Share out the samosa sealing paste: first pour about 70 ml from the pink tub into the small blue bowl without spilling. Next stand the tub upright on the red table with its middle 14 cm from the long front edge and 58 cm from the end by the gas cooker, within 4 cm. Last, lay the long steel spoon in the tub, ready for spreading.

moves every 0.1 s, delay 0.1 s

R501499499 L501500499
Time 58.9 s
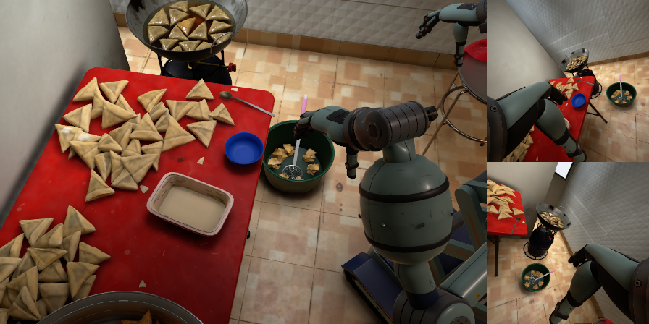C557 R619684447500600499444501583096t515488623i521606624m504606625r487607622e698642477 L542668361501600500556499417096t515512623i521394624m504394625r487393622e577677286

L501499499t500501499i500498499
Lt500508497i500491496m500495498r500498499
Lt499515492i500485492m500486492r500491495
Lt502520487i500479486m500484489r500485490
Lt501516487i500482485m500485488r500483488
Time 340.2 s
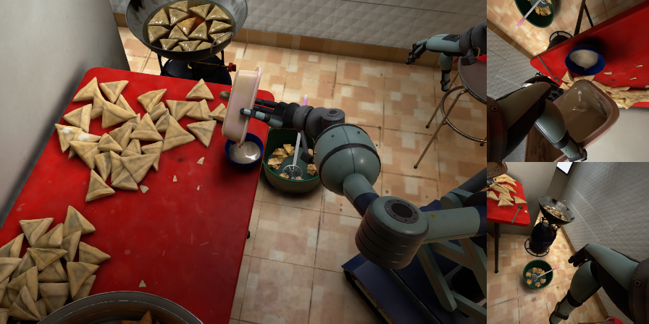C557 R619706447500600499444501583096t515488623i521606624m504606625r487607622e699664477 L502706417403482517502425434096t518509623i520385618m504390624r488388619e564666317

hold
hold
hold
hold
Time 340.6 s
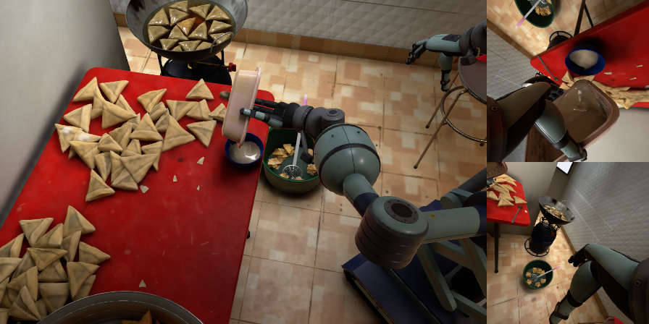C557 R619706447500600499444501583096t515488623i521606624m504606625r487607622e699664477 L502707417403483517502425434096t518509623i520385618m504390624r488388619e564666317

hold
hold
hold
hold
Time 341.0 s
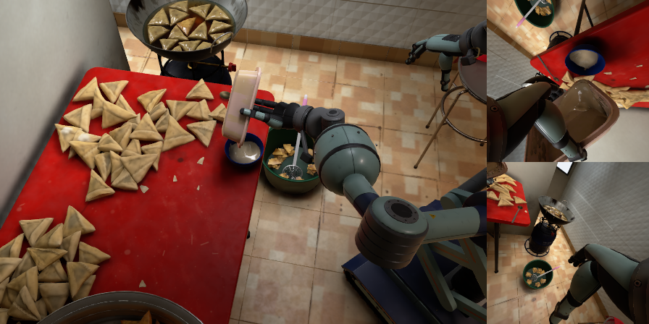C557 R619706447500600499444501583096t515488623i521606624m504606625r487607622e699664477 L502707417403483517502425434096t518509623i520385618m504390624r488388619e564666317

hold
L505447494502500510500e504489499
L510396490503500520500e510481489
L509409489503499517500
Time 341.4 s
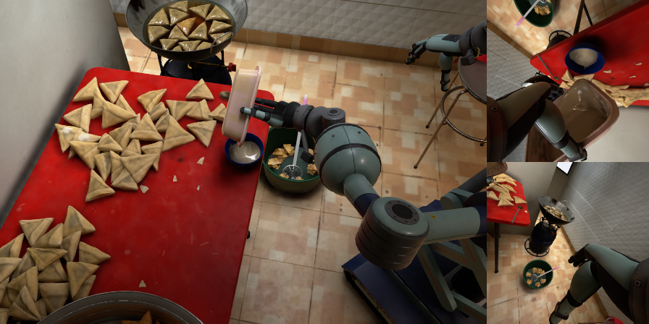C557 R619706447500600499444501583096t515488623i521606624m504606625r487607622e699664477 L502700417404478517505425434096t518509623i520385618m504390624r488388619e564665315

L497508493500499498500
L485591499497500483500
L491548499498500492500
L508442496502500512500e504485503
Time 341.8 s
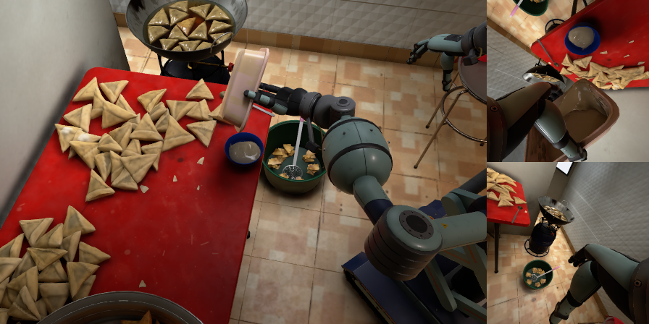C557 R619706447500600499444501583096t515488623i521606624m504606625r487607622e698664477 L502695415404476517507426433096t518509623i520385618m504390624r488388619e565665313

L517413495503500516500e507480500
L504503496500500498500e497496513
L485590500497500482500e488510527
L488550499498499491500e492504519
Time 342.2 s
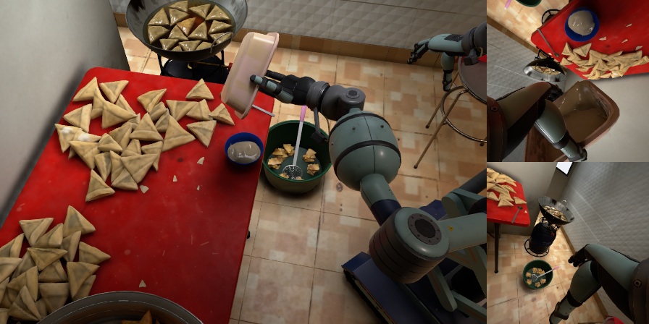C557 R620705447500600499444500583096t515488623i521606624m504606625r487607622e698664477 L505681415407467517513428432096t518509623i520385618m504390624r488388619e566664311

L508443497502500512500e505482503
L518412495503500516500e508476501
L505501495500500499500
L485590500497500482500
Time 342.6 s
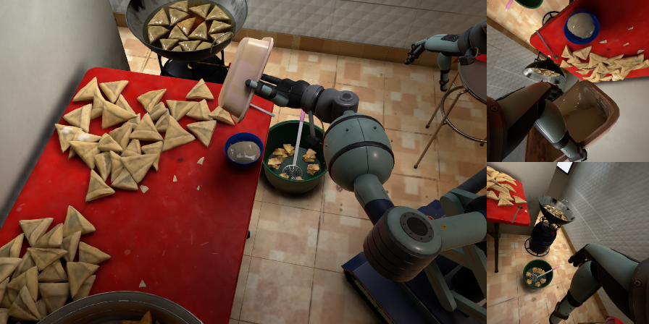C557 R619706447500600499444501583096t515488623i521606624m504606625r487607622e698664477 L505677415408464517515429432096t518509623i520385618m504390624r488388619e567663311

L487551499498499491500
L507445497501500512500e504484503
L518412495503500516500e507479500
L505502495500500498500
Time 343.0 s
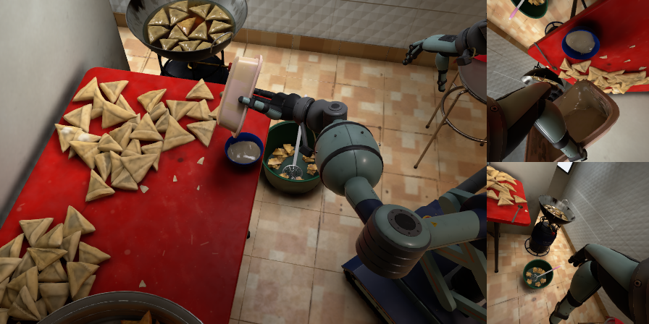C557 R618707448501600499444501583096t515488623i521606624m504606625r487607622e698664477 L502688416406470517512427433096t518509623i520385618m504390624r488388619e566664312

L485591499497500482500
L487552499498499491500
L507444497502500512500e504485504
L518412495503500516500e507479500
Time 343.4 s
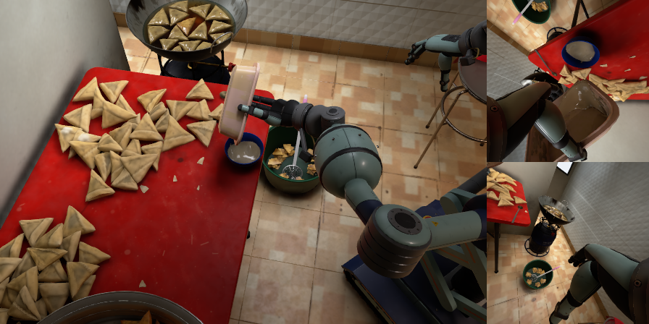C557 R618707448501600499444501583096t515488623i521606624m504606625r487607622e699664477 L500699415404477517506425434096t518509623i520385617m504390624r488388619e565666314

L505501495500500498500
L485590500497500482500
L488552500498499491500
L508445497501500512500e504485503
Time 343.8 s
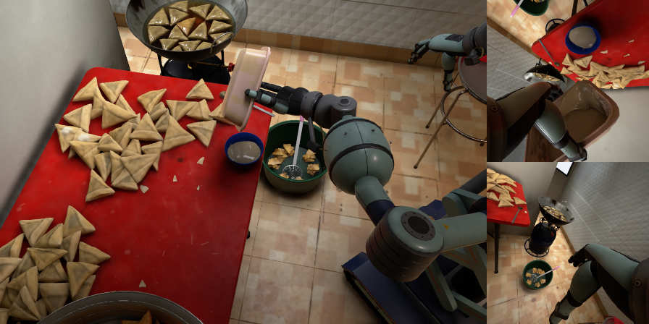C557 R619706447500600499444500583096t515488623i521606624m504606625r487607622e699664477 L502695415404476517507426433096t518509623i520385618m504390624r488388619e565665313

L518412494503500516500
L504501494500500499500
L485591500497500483500
L488552500498499491500
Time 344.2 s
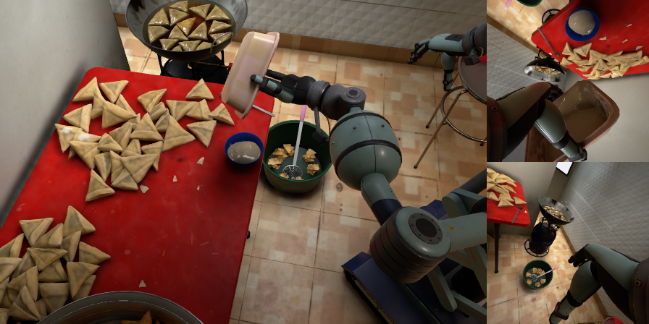C557 R620705447500600500444500583096t515488623i521606624m504606625r487607622e698663477 L505681414407467517513428432096t518509623i520385618m504390624r488388619e566663311

L507445497502499511500e504485503
L518411494503500516500
L505499494500500499500
L485590500497500483500
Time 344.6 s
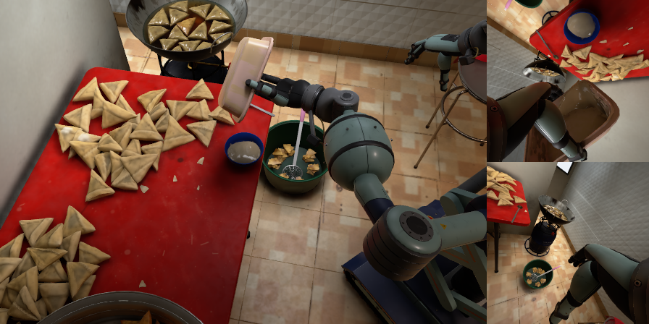C557 R619706447500600499444501583096t515488623i521606624m504606625r487607622e698663477 L505677415408464516516429432096t518509623i520385618m504390624r488388619e567663311

L486558500498500490500
L506452497501500510500e504487503
L519407494503500517500e508478499
L507489495500500501500e498494511
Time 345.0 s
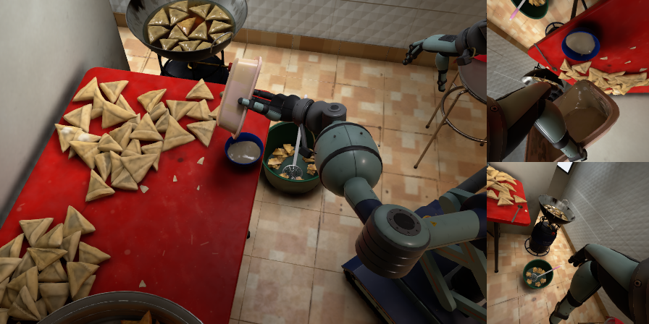C557 R618707448501600499444501583096t515488623i521606624m504606625r487607622e698664477 L502689416406470517511427433096t518509623i520385618m504390624r488388619e566665312

L486584500497500483500
L485568500498499487500
L504464497501500507500
L519402495503500518500
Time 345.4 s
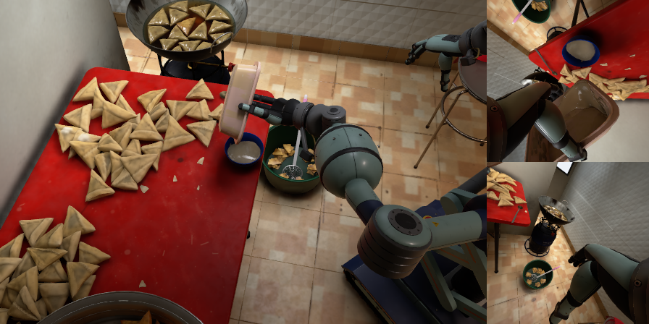C557 R618707448501600499444501583096t515488623i521606624m504606625r487607622e699664477 L500700415404478517506425434096t518509623i520385618m504390624r488388619e564667314

L510470494501500505500
L489573499498500486500e489510523
L482583500497499485500e488513523
L500488498500499503500e499494509
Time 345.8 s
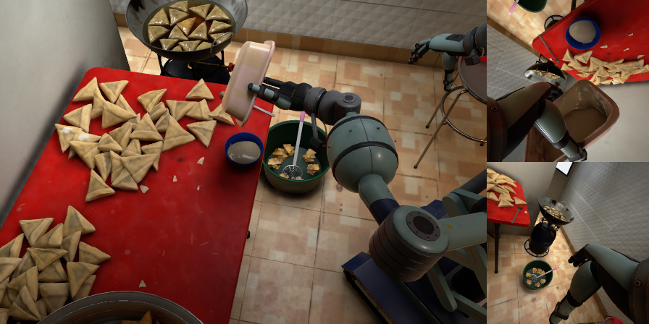C557 R620705447500600499444500583096t515488623i521606624m504606625r487607622e699664477 L503690415405473517509427432096t518509623i520385618m504390624r488388619e566665313

L518404495503500518500
L513450494502500509500
L493555498498500489500
L481593501497500482500
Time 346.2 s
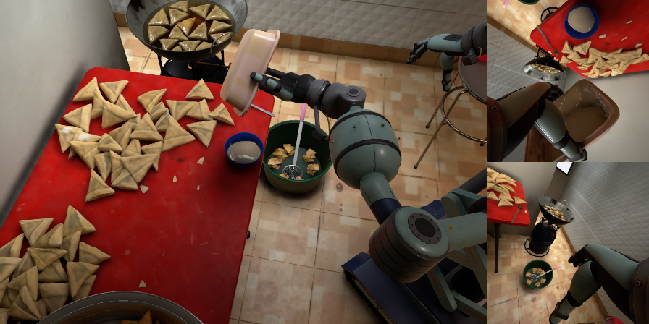C557 R620705447500600499444500583096t515488623i521606624m504606625r487607622e698663477 L506676414408464516516429431096t517509623i520385618m504390624r488388619e567662311

L496509499500500499500
L515412495503500517500e508478499
L516432493502500512500e505483502
L497534497499500493500e493502517
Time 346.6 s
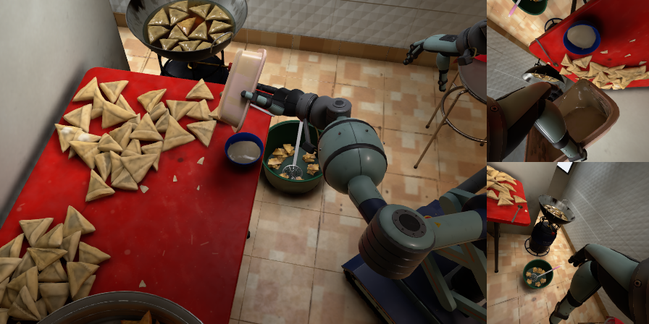C557 R618706448501600499444501583096t515488623i521606624m504606625r487607622e698664477 L503683415407467517513428432096t518509623i520385618m504390624r488388619e567663311

L480606501496500480500e486513528
L484582500497500485500e489509526
L498528498499500494500e495499518
Le497496514
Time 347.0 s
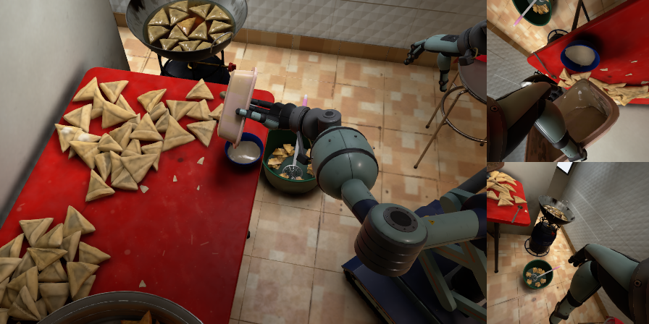C557 R618707448501600499444501583096t515488623i521606624m504606625r487607622e698664477 L499707415403482517502425434096t518509623i520385618m504390624r488388619e564668315

hold
hold
hold
hold
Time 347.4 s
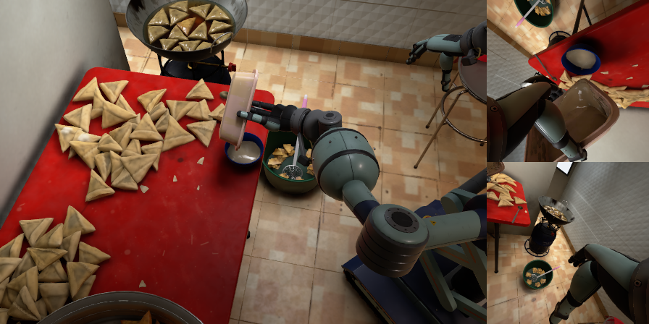C557 R619706447500600499444501583096t515488623i521606624m504606625r487607622e698663477 L500707415403483517501425434096t518509623i520385618m504390624r488388619e564668315

L503496496
L503496496
L502496497
hold
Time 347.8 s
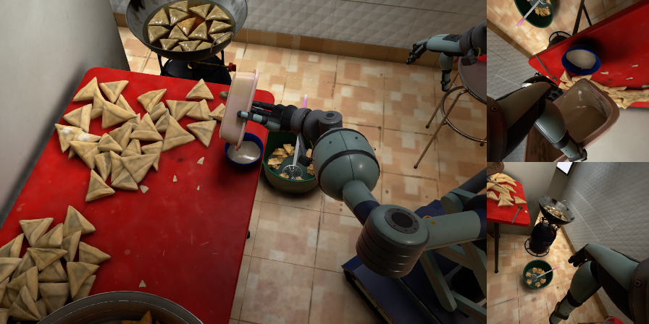C557 R619706447500600499444501583096t515488623i521606624m504606625r487607622e698664477 L501706415403483517501425434096t518509623i520385618m504390624r488388619e564668315

hold
hold
hold
hold
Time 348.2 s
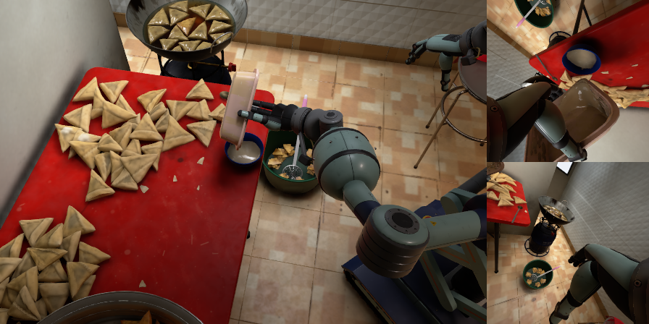C557 R619706447500600499444501583096t515488623i521606624m504606625r487607622e698664477 L501706415403483517501425434096t518509623i520385618m504390624r488388619e564668314

hold
hold
hold
hold
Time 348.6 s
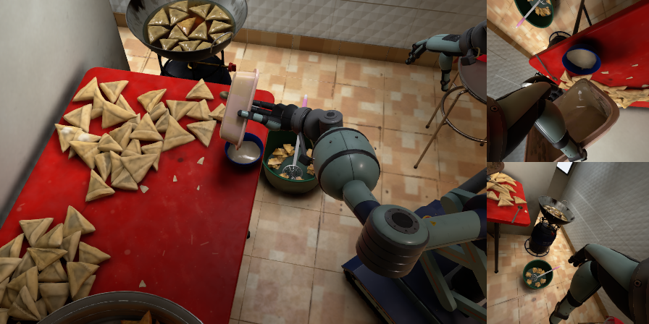C557 R619706447500600499444501583096t515488623i521606624m504606625r487607622e698664477 L501706415403483517501425434096t518509623i520385618m504390624r488388619e564668314

hold
hold
L506499499500500502500
L511490500501500506500
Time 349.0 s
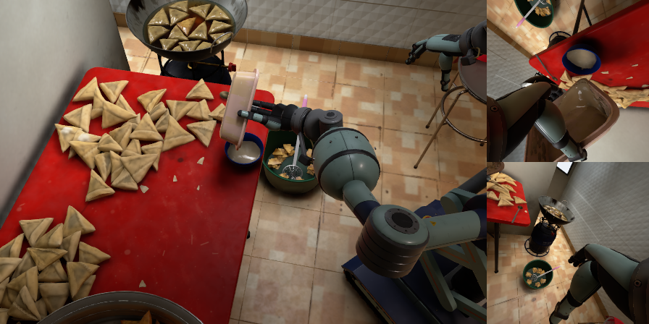C557 R619706447500600499444501583096t515488623i521606624m504606625r487607622e698664477 L501706415403483517501425434096t518509623i520385618m504390624r488388619e564668314

L516444498502500514500
L518393496504499522500
L512425495
L498527497499500495500
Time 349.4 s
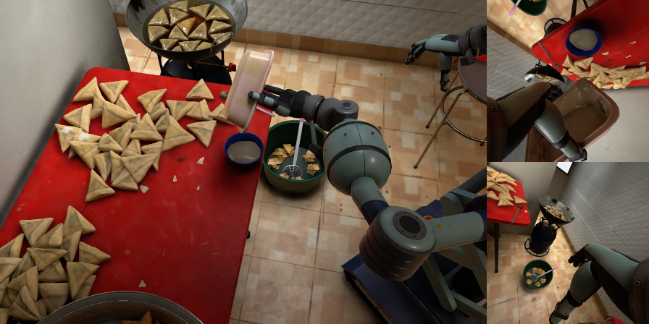C557 R619706447500600499444501583096t515488623i521606624m504606625r487607622e698664477 L506683415408465517515428432096t518509623i520385618m504390624r488388619e566664312

L485592499497500482500
L493528498499500495500e495502514
L511425497502500515500e506482500
L515425495503500513500
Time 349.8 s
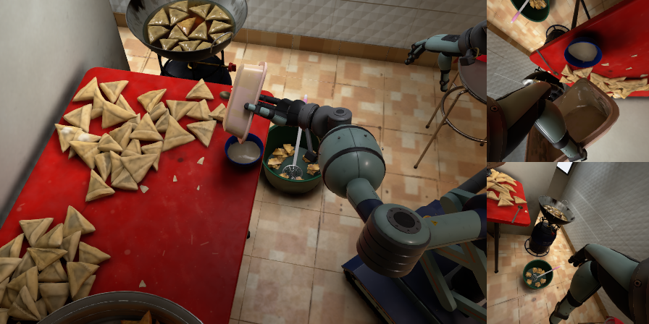C557 R618706448501600499444501583096t515488623i521606624m504606625r487607622e699664477 L504697416405473517509426433096t518509623i520385618m504390624r488388619e565666313

L501523497500500494500
L484593499497499482500
L491530499498499495500
L511426497502500515500e506481501
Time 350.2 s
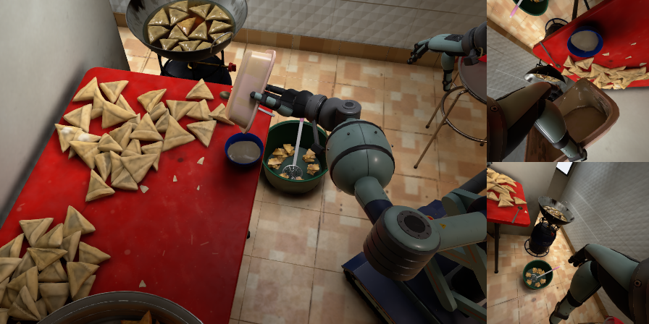C557 R619706447500600499444501583096t515488623i521606624m504606625r487607622e699664477 L505696415405473517509427433096t518509623i520385618m504390624r488388619e565666314

L517423495
L501524495500500494500
L483593499497500482500
L491530499498500495500
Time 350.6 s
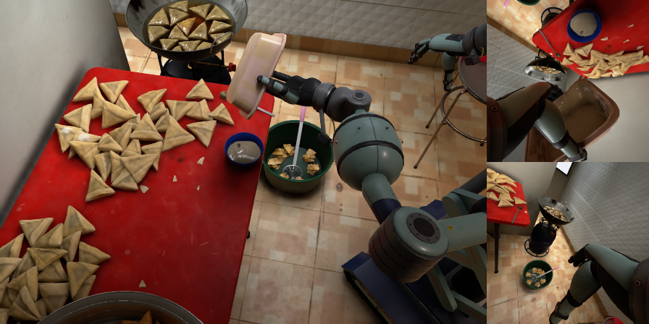C557 R620705447500600500444500583096t515488623i521606624m504606625r487607622e699663477 L508683415408465517514429431096t518509623i520385618m504390624r488388619e566664312

L512426497502500515500e507479501
L517423495503500514500e506481502
L500524496499500494500e494501517
L483593500497500482500
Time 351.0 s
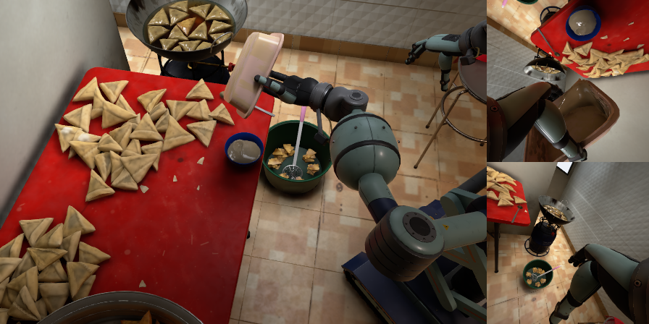C557 R620705447500600499444501583096t515488623i521606624m504606625r487607622e698664477 L509676415410460516518430431096t518509623i520385618m504390624r488388619e567663311

L491530499499499495500
L512426497502500515500
L517423495503500514500
L501523496500500494500
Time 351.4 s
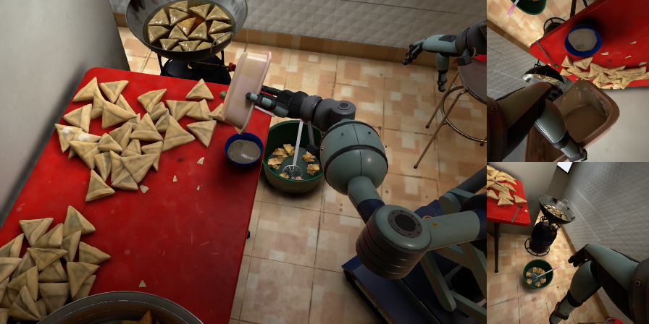C557 R618706448501600499444501583096t515488623i521606624m504606625r487607622e698664477 L506684416408465517515428432096t518509623i520385618m504390624r488388619e566664312

L483593499497500482500e487514526
L491530499498500495500e495502513
L511425496502500515500e507480501
L517422495503500514500e506479502
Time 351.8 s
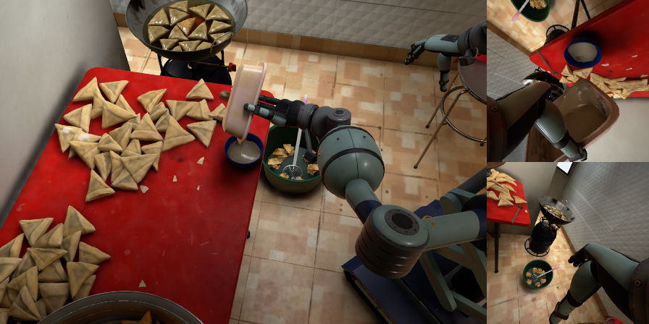C557 R618707448501600499444501583096t515488623i521606624m504606625r487607622e699664477 L503698416405473517509426433096t518509623i520385618m504390624r488388619e565667313

L501522496500500495500e495498516
L483594500497499482500e487512527
L491532499498499494500
L512425497502500515500
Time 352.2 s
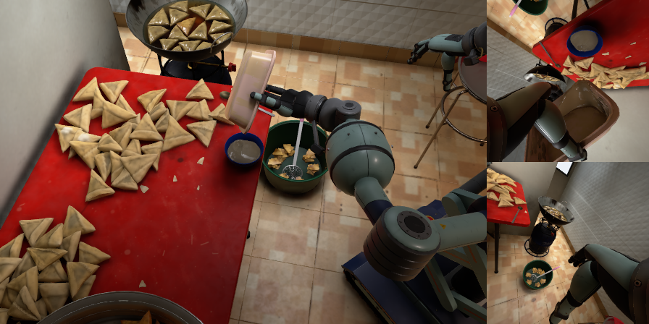C557 R619706447500600499444501583096t515488623i521606624m504606625r487607622e699664477 L505696415405473516509427433096t518509623i520385618m504390624r488388619e565667314

L517423494503501514500
L501524496499500494500
L483594500497499482500
L490530500499499495500e494502516
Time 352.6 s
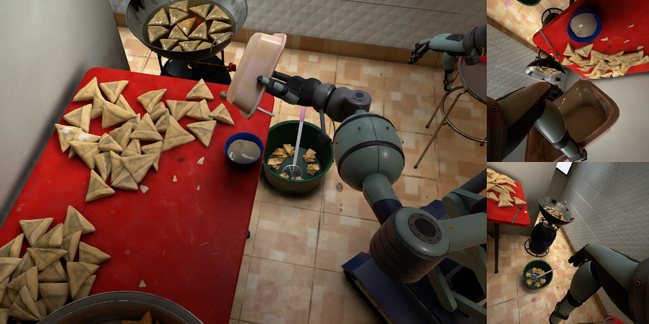C557 R620705447500600500444500583096t515488623i521606624m504606625r487607622e699663477 L508683415408466517514428432096t518509623i520385618m504390624r488388619e566664312

L511425497502500515500
L517423494503501514500
L501524495499500494500
L483595499497499482500
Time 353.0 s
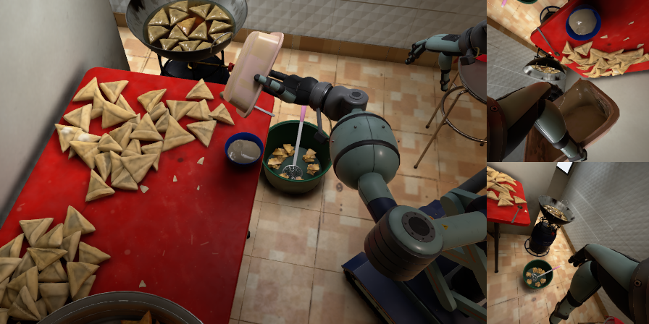C557 R620705447500600499444501583096t515488623i521606624m504606625r487607622e698663477 L509675415410460516518430431096t518509623i520385618m504390624r488388619e567663311

L491531500499500495500
L512425497502501515500e507481500
L517423494502500514500e506481501
L501524495499499494500e494500517
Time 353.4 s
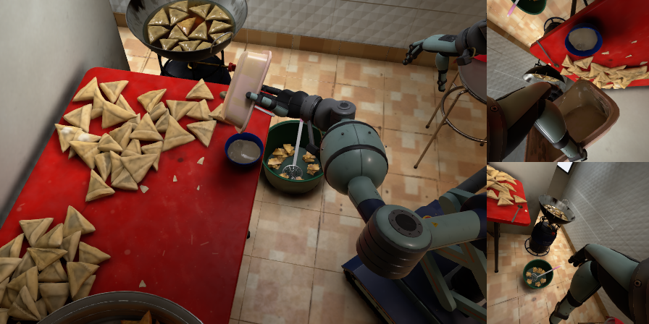C557 R618707448501600499444501583096t515488623i521606624m504606625r487607622e698664477 L506684416408465517515428432096t518509623i520385618m504390624r488388619e566664312

L483594500497499482500
L490531500499500495500
L511426497502500515500
L517423494503500514500
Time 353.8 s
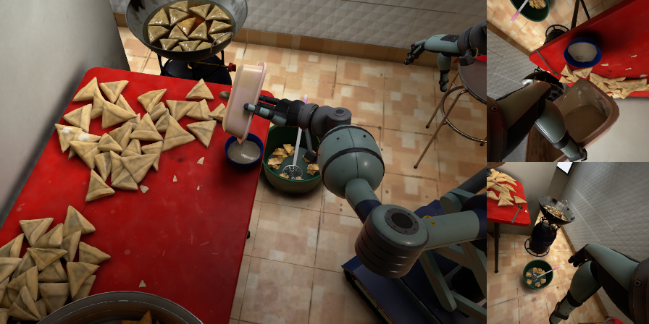C557 R618707448501600499444501583096t515488623i521606624m504606625r487607622e698664477 L503697416405473517509426433096t518509623i520385618m504390624r488388619e565667314

L501524496499500494500
L483594500497500481500
L491531499499500495500e495502513
L511425496502500515500e506483500
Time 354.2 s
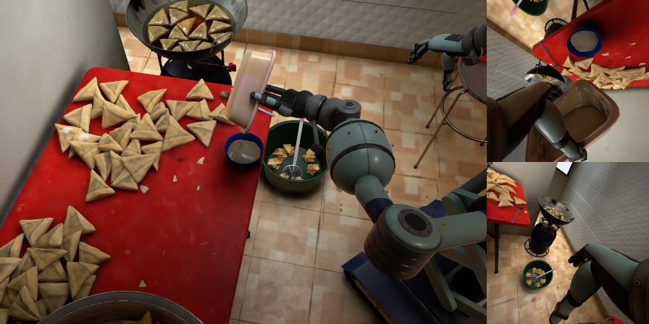C557 R619706447500600499444501583096t515488623i521606624m504606625r487607622e699664477 L505696415405473517509426433096t518509623i520385618m504390624r488388619e565665314

L516424494
L501523496499500495500
L484594500497500482500
L491531500499499494500
